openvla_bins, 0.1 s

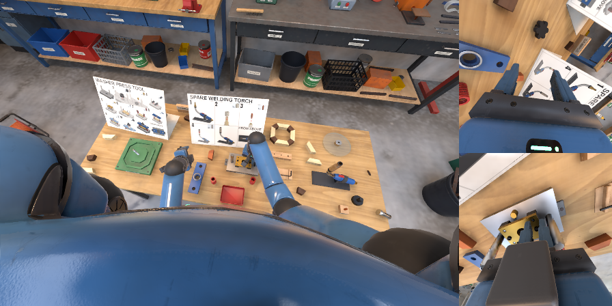R 116 41 935, 0 43 90, 93 34 -16, 16. L -213 9 869, -2 -24 97, -19 -95 -24, 65. Base. Camera 923, 0 -44 -90

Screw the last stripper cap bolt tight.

128 128 128 128 127 127 64 128 128 128 128 128 128 176 128 128 128
